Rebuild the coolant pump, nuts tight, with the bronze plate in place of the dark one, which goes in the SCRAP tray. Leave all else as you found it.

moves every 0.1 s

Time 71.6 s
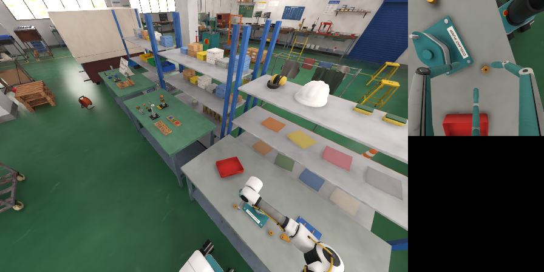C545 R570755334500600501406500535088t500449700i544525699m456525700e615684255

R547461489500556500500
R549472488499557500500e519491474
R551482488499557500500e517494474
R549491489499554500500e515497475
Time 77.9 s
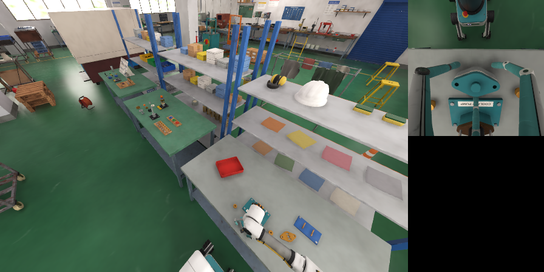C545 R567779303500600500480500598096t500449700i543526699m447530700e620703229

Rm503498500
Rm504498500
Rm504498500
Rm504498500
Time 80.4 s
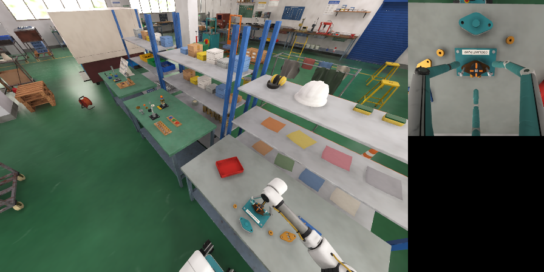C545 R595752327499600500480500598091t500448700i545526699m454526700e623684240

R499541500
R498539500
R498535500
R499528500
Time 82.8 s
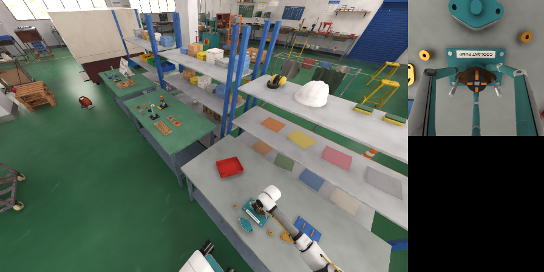C545 R595772327500600500480500598062t500466700i529517699m462523700e620694239

Rt500515495i479488493m529483492
Rt500517495i478487493m531481491
Ri479491494
Ri480494495m531481492
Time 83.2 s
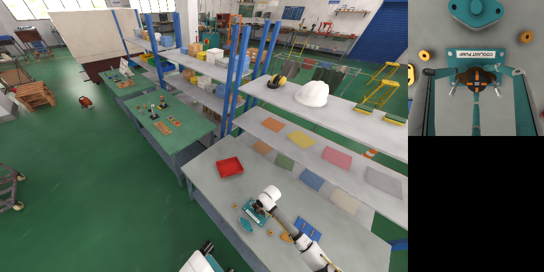C545 R595772327500600500480500598055t500469697i526511697m463522699e620694239

Ri480495495m530481492
Rt500514497
Ri479496495
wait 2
R498496500i478497495m529480492
R498494500
R499492500
R499491500
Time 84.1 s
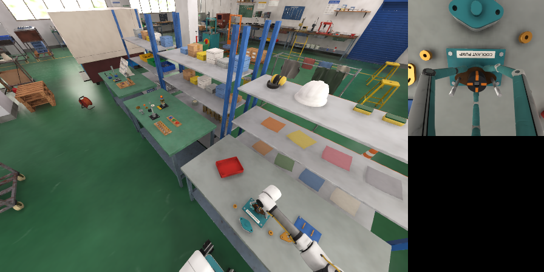C545 R595771327500600500480500598055t500470697i525513698m463522700e620694239

Ri478498494
hold
hold
hold
R498490500
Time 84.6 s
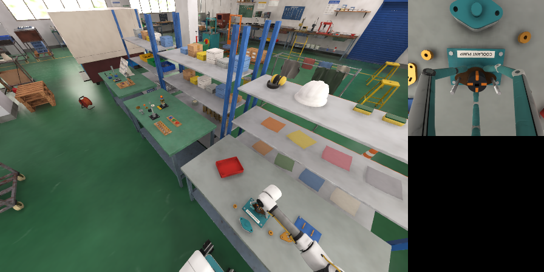C545 R595770327500600500480500598055t500470697i525513698m462522700e620693239

R498483500e504490501
R499475500t500513497i477499494m530480491
R499470500
R499468500
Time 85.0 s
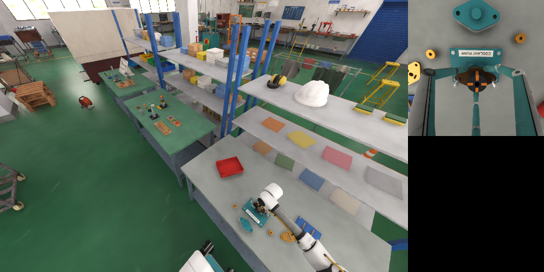C545 R595764327500600500480500598055t500470697i525514698m462522699e622689239

R499467500
R499468500
R499468500
R499467500
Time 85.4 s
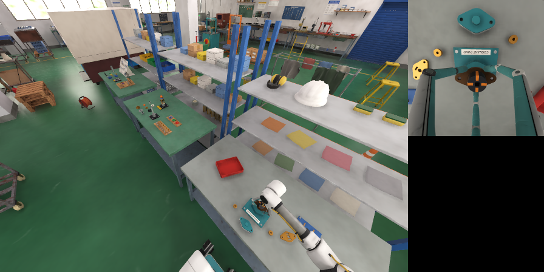C545 R595755327500600500480500598055t500470697i525514698m462522699e623685239

R498467501500499500500
R494472504500491500500t499512497i480498494m533482491
R490478510500482500500
R484487518500470499500
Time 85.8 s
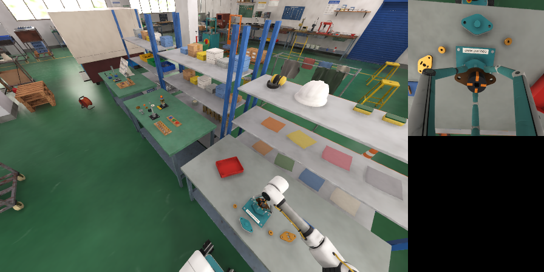C545 R595745328500600500475500597055t500470697i523515698m460521699e623681242

R479495525500461499500e487490528
R472502532500455499500i480497494m534483491e482493533
R468507537500454500500t499511498e477495537
R466513540500453500500e473499538
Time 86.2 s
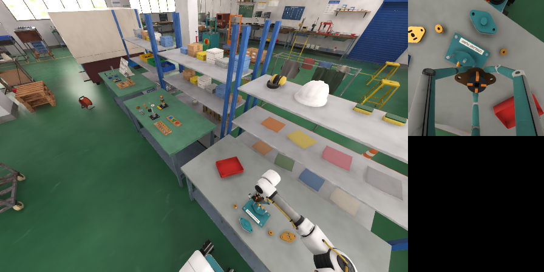C545 R587745338500600499431500573055t500470697i523515698m461521699e618678252

R467518540501453500500e470502539
R469525537501453500500e470506534
R471532533501453500500e470510530
R476539528501453500500t499510497i481497494m534484491e471513526
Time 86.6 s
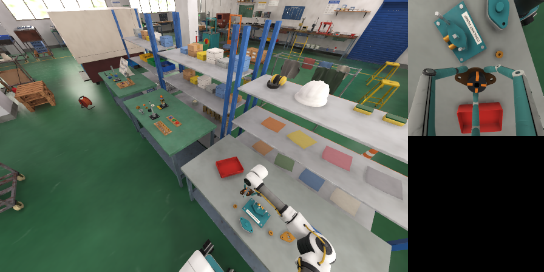C545 R578752349500600499406500533055t500470697i523515698m461521699e608680264

R480544523501456500500t499510498e473516521
R485546517501466500500e477518514
R489545511501477499500e480520510
R494540506501488499500t499510498i480497495m535482491e485519505
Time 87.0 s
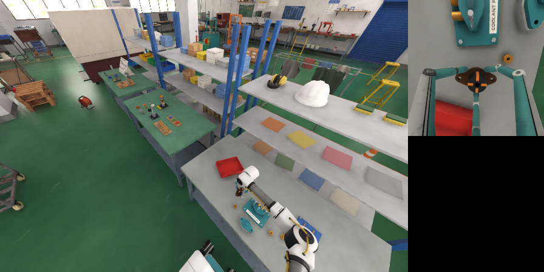C545 R572769357500600499401500484055t500470697i524515698m462523699e599685270

R496534502t499509498e489517502
R499524500t499509498m534482491e493513500
R499517500t499507498i485497496m526486494e494510500
R499509500501500500500t500502500i495499499m509495499e497505500
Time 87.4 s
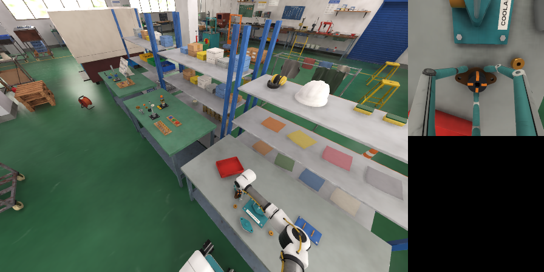C545 R572779358500600499402500479055t500470697i524515698m462523699e596690271

Rt500499500i500501500m499500500
Rt500499500i501501500m499501500
Rt500499500i501502500m498501500
Rt500498500i502502500m498501500
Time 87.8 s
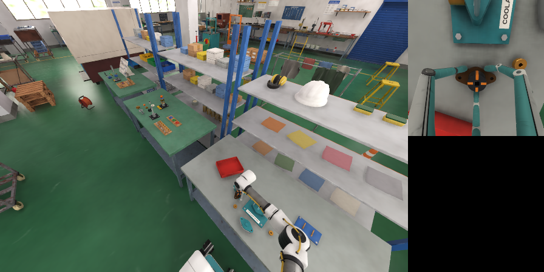C545 R572781358500600500402500479060t500468698i527516698m460524700e596691271

Rt500492500i506504500m496502500
Rt500485501i514508501m490505500
Rt500483501i516509501m489506500
Rt500489501m491504500
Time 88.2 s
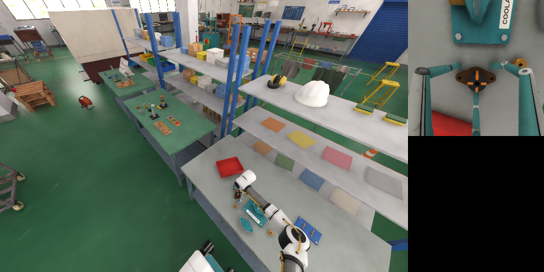C545 R572781358500600500402500479087t500453699i540523699m451529700e596691271

Rt500495501m496502500
Rm499500500
hold
Ri501500501
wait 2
R498490500m501500500
R498480500t500503500i498499500m502499500
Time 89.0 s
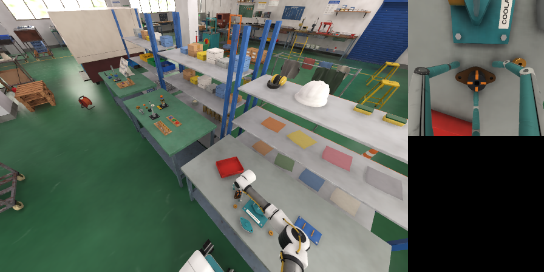C545 R571780358500600500402500479097t500448700i545526700m447530700e596691271

R499464499t500508500i493496500m507496500
R501454497t500512500i490494500m510494500
R509446492t500512500i490494500m510494500
R517444484500501500500t500512500i489494500m510494500
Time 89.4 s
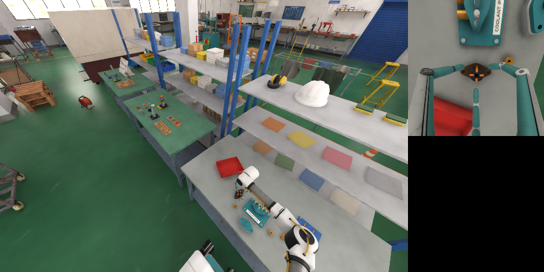C545 R573765357500600500402501479070t500462700i534520700m459524700e601685270

R526446476t500512500i489494500m510494500e533472478
R534452469499502500500t500505500i495497500m510494500
R541463463499502500500t500504500i495497500m510494500
R545474459499502501500i498499500m501500500
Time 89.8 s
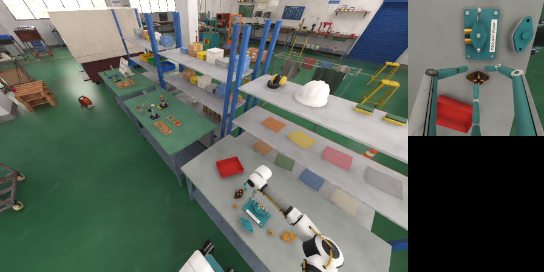C545 R585750346500600500402501481048t500471700i525515700m471517700e612676260

R549486456499502501500t500509498i490494497m506496498
R550493454499502500500t500501500i499499500m502499500
R550498454500502500500m504498500e530496448
R550499454500502500500i503502501m500500501
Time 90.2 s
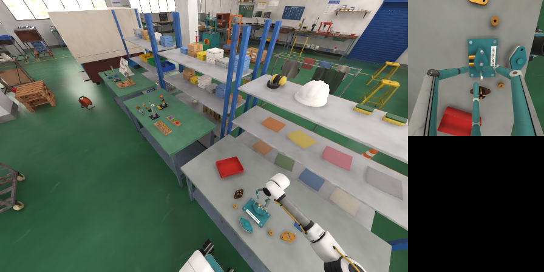C545 R599747333500600500401500483042t500474699i522513699m474515699e623675244

R551501454500502500500i502501500m503498500
R549504455499502500500
R544513460499502500500m502499500
R538523465499502499500
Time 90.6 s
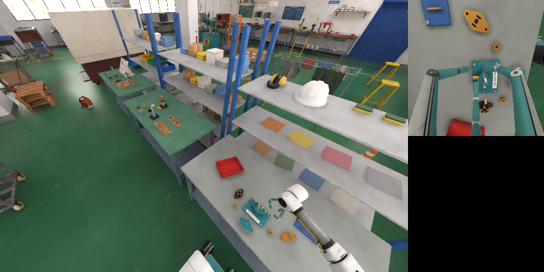C545 R618750317499600501401499486042t500473700i524514700m476514699e630675227

R533537470499502499500
R528547474
R521551481500501500500e500519482
R512550488500501500500
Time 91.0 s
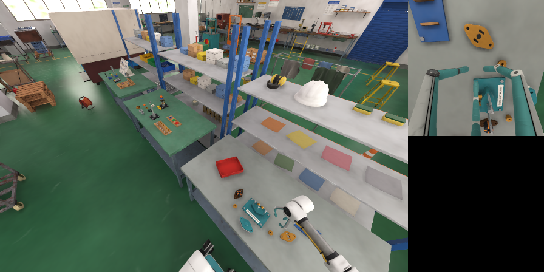C545 R627766309499600500401499488042t500473700i524514700m476514699e631680218

R505540494
R500528498
R499515500
hold
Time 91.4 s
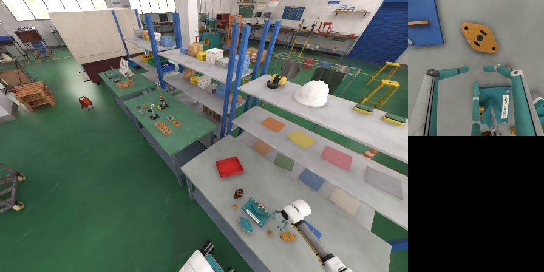C545 R628775308500600500401500488042t500473700i524514700m476514699e630685218

R498501500
hold
hold
hold
R499491500
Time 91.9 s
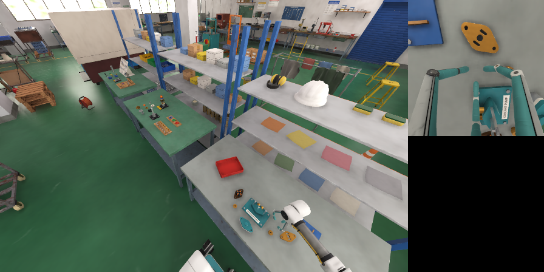C545 R628776308500600500401500488042t500473700i524514700m476514699e630685218

R499484499
R500475498
R500474494
R502478486500501500500
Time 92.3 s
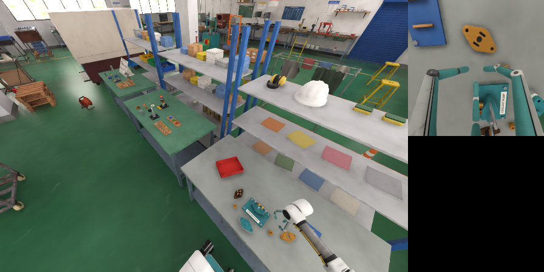C545 R628771307500600500401500488042t500473700i524514700m476514699e631683216

R504488475500503500500
R507499463500504500500
R509507457500504500500
R508515460500503500500
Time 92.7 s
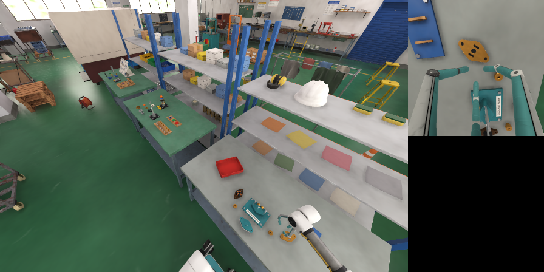C545 R630768297500600500400500492042t500473700i524514700m476514699e632681206

R506519469
R503520481
R501517492500501500500e499503494
R499510498
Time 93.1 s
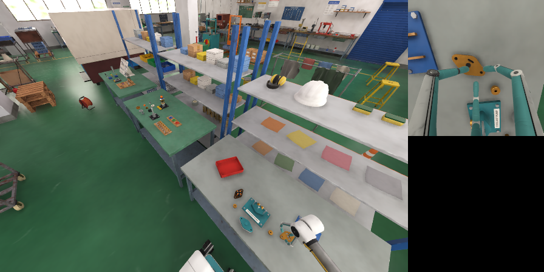C545 R632774289500600500400500494042t500473700i524514700m476514699e632683199

R498505500
hold
hold
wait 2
R498500500
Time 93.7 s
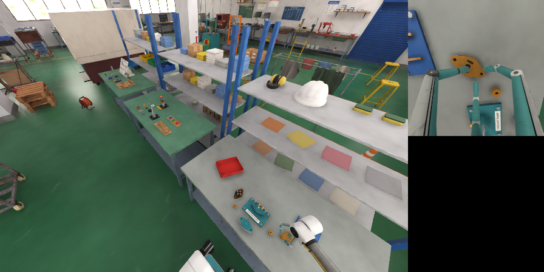C545 R632776289500600500400500494042t500473700i524514700m476514699e632683199

R498501500
R498503500
R499505500
R499506499
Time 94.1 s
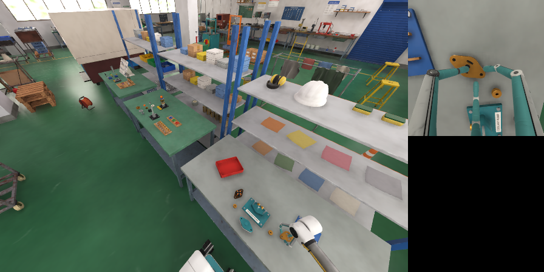C545 R632778289500600500400500494042t500473700i524514700m476514699e632684199

R499506499
R499506500
R499505500
R499505501
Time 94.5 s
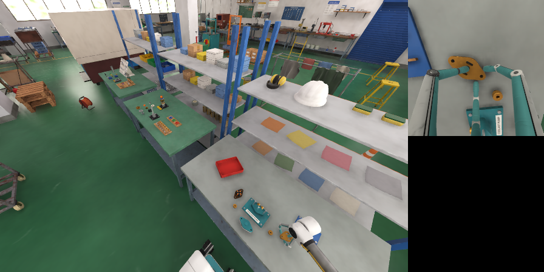C545 R632780289500600500400500494042t500473700i524514700m476514699e631685200

R499505500
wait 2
R498500500t500499500
Rt500498500
hold
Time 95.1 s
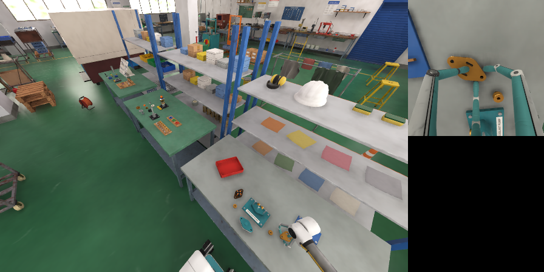C545 R632781289500600500400500494041t500474699i524513699m476514699e631686200

hold
Rt500505500i495498500m505497500
Rt500511500i490495500m509495500
Rt500507500i490495500m510494500
Rt500506498i491495497m509494497
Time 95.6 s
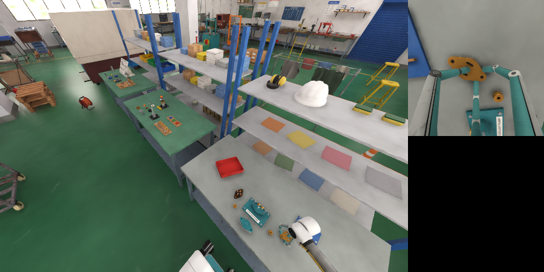C545 R632781289500600500400500494035t500476700i521512700m479512701e631686200

Rt500522491i472484487m528483487
Rt500537484i456475476m545474475
Rt500540482i452472473m549472472
Rt500538484i452472473
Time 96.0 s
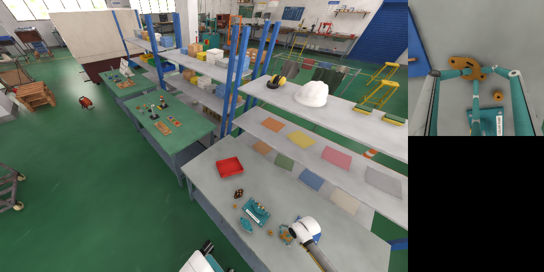C545 R632780290500600501400500494027t500482697i518510698m482510698e632685200

Rt500534486i455474475m545474475
Rt500534485i454474474m546474474
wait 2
R499494499
R499484499
R500473500500502499500
